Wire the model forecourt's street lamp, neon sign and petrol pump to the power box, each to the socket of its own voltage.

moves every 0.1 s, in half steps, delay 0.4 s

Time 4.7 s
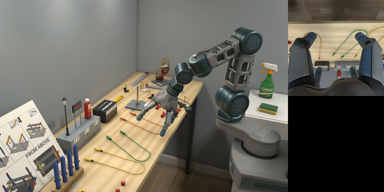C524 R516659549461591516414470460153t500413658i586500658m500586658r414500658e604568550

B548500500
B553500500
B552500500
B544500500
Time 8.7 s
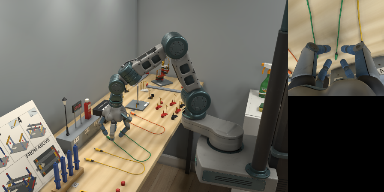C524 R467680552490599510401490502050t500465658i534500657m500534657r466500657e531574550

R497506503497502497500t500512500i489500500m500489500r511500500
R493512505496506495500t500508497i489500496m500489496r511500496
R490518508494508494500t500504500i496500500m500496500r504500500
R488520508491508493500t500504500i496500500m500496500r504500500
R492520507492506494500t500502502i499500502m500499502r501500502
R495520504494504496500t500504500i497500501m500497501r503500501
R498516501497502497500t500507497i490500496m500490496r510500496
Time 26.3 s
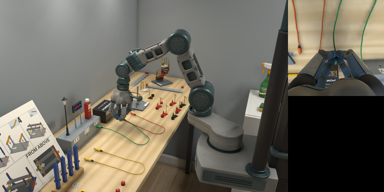C524 R472678588492600504406494466003t500492659i509500659m500514656r486500655e537576569

hold
hold
hold
hold
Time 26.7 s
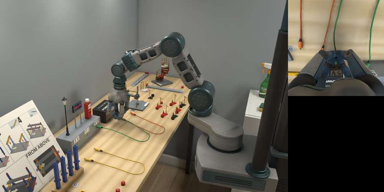C524 R469680593496600501408497461003t500492659i509500659m500514656r486500655e532579572

hold
R496498501501496502500
R491496503502494506500
R489496504502494506500
R489500504
R491504503501498502500
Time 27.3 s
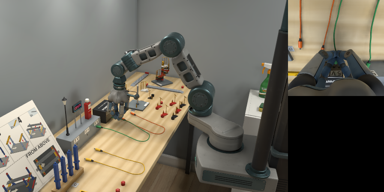C524 R469680593495600502408496461003t500492659i509500659m500514656r486500655e532579572

R492504503
R495502504
R493502505
R491500503
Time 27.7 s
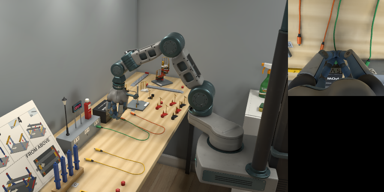C524 R467680594492600502410494458003t500492659i509500659m500514656r486500655e532579573

R491498503
R489496504
R487494505
R485494505
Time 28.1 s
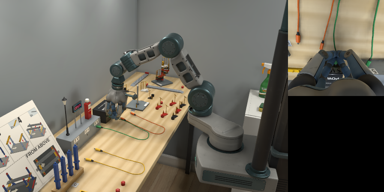C524 R466681595492600502410494457003t500492659i509500659m500514656r487500655e531580573

R483494506
hold
hold
hold
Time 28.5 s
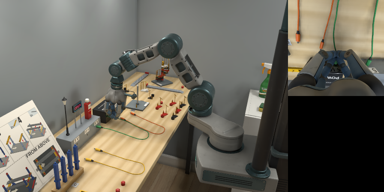C524 R465680595493600502410495457003t500492659i509500659m500514656r486500655e529581573

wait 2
R494496502
R498498501
R500498500
R502498499i463500471m500471479r529500480
Rt500518487i473500480m500478486r521500487
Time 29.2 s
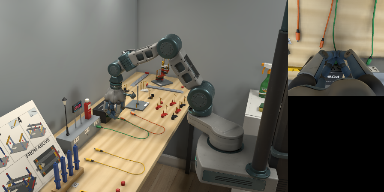C524 R464680595493600502410495457003t500492659i509500659m500514656r486500655e529582573

Rt500500495i495500493m500495496r505500497
Rt500487499i511500498m500507501r493500502
Rt500486499i513500499m500509502r491500502
Rt500487500i514500500m500510502r490500502
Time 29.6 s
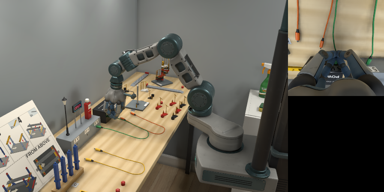C524 R464680595492600503410494457003t500492659i509500659m500514656r486500655e529581573

Rt500495500i507500500m500505501r494500501
Ri502500501
R500500500t500498501i502500501m500502500r495500501
R502490499499500498500r494500501
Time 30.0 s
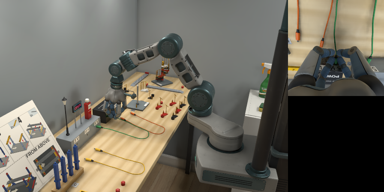C524 R464680595492600503410494457020t500480657i518500657m500519657r481500657e530581573

R508480497499500496500t500494500i506500500m500506500r489500501
R516474498499504496500t500494500i506500500m500506500r492500500
R524476502499512498500r496500500
R533490509501520502500t500496500i505500500m500505500r498500500
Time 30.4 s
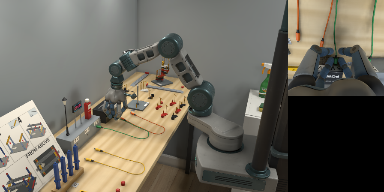C524 R464680595492600503410494457028t500476657i523500658m500523657r477500657e530581573

R539510514502526506500t500496500i505500500m500505500r498500500
R540518516505528507500
R537518514505528507500t500497500i503500500m500503500r497500500
R533516514504524505500r498500500
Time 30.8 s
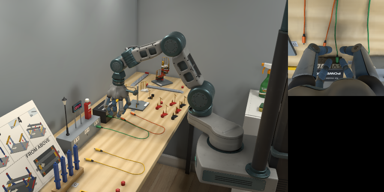C524 R468675595494600503407495463040t500470658i529500658m500529657r469500658e533579572

R527514511503520503500
R519510506503514503500m500501500
R514506503501508502500
R508502504500504500500
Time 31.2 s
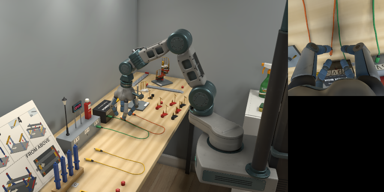C524 R476678599490599507402491482048t500466658i534500658m500534657r467500658e540576572

R501500502500502500500
hold
R500500500
hold
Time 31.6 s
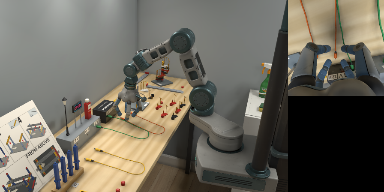C524 R480680600488599509401489491050t500466658i534500658m500535657r466500658e542574572

hold
hold
R496506501497500497500t500511500i489500500m500488500r511500500
R495514504495500493500t500504499i493500498m500494499r507500498
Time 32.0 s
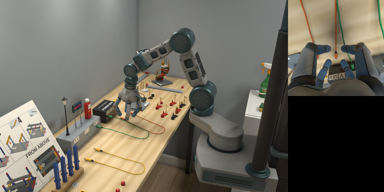C524 R480680600488599510401489491050t500466658i534500658m500535657r466500658e543574572

R494520506493500492500t500514494i479500491m500480492r521500491
R492522507493500492500t500505500i495500500m500495500r505500500
R493522505493498492500t500502502i499500502m500499502r501500502
R496520501495498493500t500498503i504500504m500503504r496500504
R498516501497500497500t500504498i494500498m500494498r506500498
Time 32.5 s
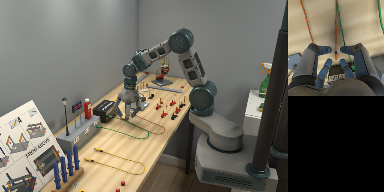C524 R480682601491599508401491492037t500472658i528500658m500528657r472500658e540576573

R500514500t500516492i477500488m500476488r523500488
Rt500505498i493500497m500493497r507500497
Rt500506498i491500496m500491496r509500496
R500502500t500491505i514500507m500510505r490500505
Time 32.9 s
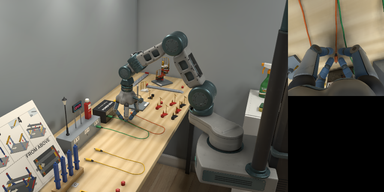C524 R479686602497600503400497491029t500476658i523500657m500524657r477500657e535579576

Rm500511505r488500505
Rm500513505r486500505
Rr492500503
Rt500497501i503500501m500501500r500500501
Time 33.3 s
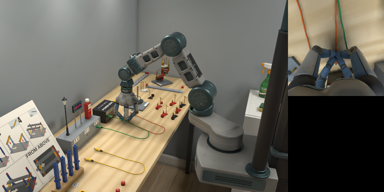C524 R478688602497600502400497491011t500485654i511500652m500515654r485500653e534580577

Ri503500501m500498500r503500500
Rm500497499r503500499
R502502499t500504501i496500501m500493500r508500499
Ri496500500m500493499
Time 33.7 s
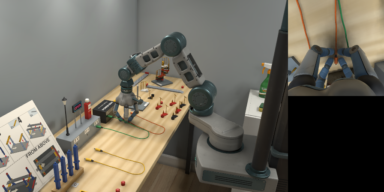C524 R478688602497600502400497491028t500479657i521500657m500525658r474500658e534580577

Rt500505500i495500500
Rt500506500i494500500m500494500r506500500
Rt500506500i495500500m500499500r501500500
Rt500505500i495500500
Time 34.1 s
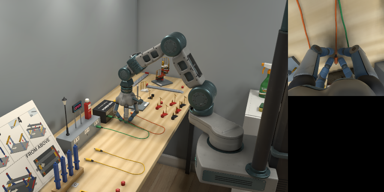C524 R478688602497600503400497491027t500478657i522500657m500524658r476500658e534580577

Rt500506500i495500500r500500499
Rt500506500i495500500
Rt500506500i494500500
Rt500507499i493500499
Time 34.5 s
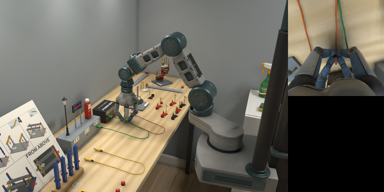C524 R479688602497600502400497491014t500485658i515500658m500518658r482500658e534580577

Rt500508499i492500499
R497506499500500500500i491500498
Rt500504498i490500498
Rt500515492i481500489m500485493r514500494
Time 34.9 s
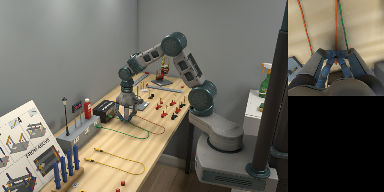C524 R479687602497600502400497491011t500489659i512500659m500519658r482500658e534580577

Rt500524485i468500478m500472484r527500485
Rt500528482i463500472m500469480r531500480
Rt500527483i465500474m500472482r528500482
Rt500527483i464500473m500472481r529500481
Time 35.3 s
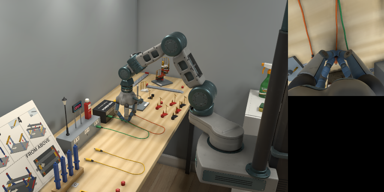C524 R479687602497600502400498492009t500490661i511500661m500518658r482500658e534580577

Rt500527482i463500472m500471480r530500480
Rt500528481i462500471m500470479r531500479
Ri461500470m500469478r532500478
R499504503t500529480i461500469
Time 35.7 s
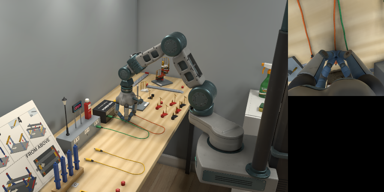C524 R479687602497600502400497491003t500491660i509500660m500513656r486500656e534580577

R498494501
R497478499
R495458491503498501500
R491446480503496503500
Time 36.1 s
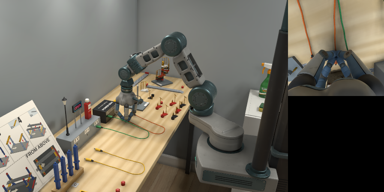C524 R479687602497600502400497491003t500491660i509500660m500513656r486500656e534580577

R481446458505494509500
R474448439508492512500
R470448428511488513500
R467450425511488513500
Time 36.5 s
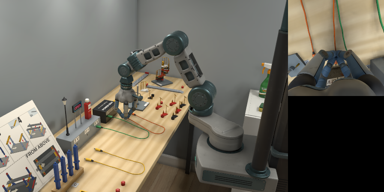C524 R478683601497600503400497491003t500491660i509500660m500513656r486500657e536578575

R464458424508488512500
R464468422505488509500
R461486421503488503500e487502475
R460504423500486500500e469508477
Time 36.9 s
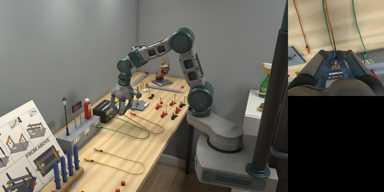C524 R472670588487599509402489483003t500491660i509500660m500513656r486500657e542573567

R459524428496488495500e451514477
R460536429494488489500
R462544435493488487500
R463546439493490487500
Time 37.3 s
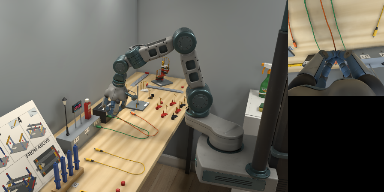C524 R465664573481598512404485475003t500491660i509500660m500513656r486500657e542571559

R467542444494490489500
R472536453494492489500
R481526464495494493500
R487518477499496496500
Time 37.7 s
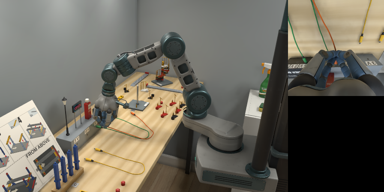C524 R456673557488599506406491466003t500491660i509500660m500513656r486500657e530575554

R493508487499498498500
hold
R501500502498500501500
hold
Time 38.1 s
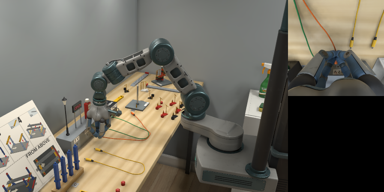C524 R451680547495600503408496462003t500491660i509500660m500513656r486500657e519581549

hold
hold
hold
R494496502501498504500
